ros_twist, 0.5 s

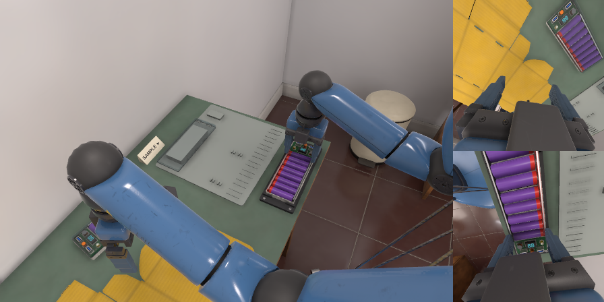R 324 -324 42, 1 0 -100, 99 -13 1, 67. L 571 110 148, 0 0 -100, 33 -94 0, 94. Camera 286 310 717, 26 -62 -74, -93 -35 -3

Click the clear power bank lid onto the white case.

right_twist: {linear: {x: 0.091, y: 0.010, z: 0.033}, angular: {x: 0.00, y: 0.00, z: 0.00}}
right_gripper: {position: 0.084}
left_twist: {linear: {x: 0.000, y: 0.000, z: 0.000}, angular: {x: 0.00, y: 0.00, z: 0.00}}
left_gripper: {position: 0.094}
